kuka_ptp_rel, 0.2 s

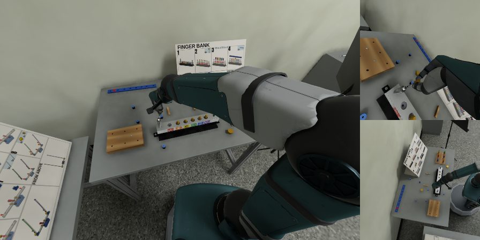R joints -39 0 121 22 1, 422 309 949, 0 1 -100, 79 62 1, 0, tips 15 36 124, 16 57 125, 7 45 64. Torso joints 480. Base. Head 5 53. Camera 14 179 1424, 61 5 -79, 8 -100 0

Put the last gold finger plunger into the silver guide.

PTP_REL {A1 2.19, A2 -3.71, A3 4.68, A4 -1.07, A5 -0.30}
GRIP(0.3)
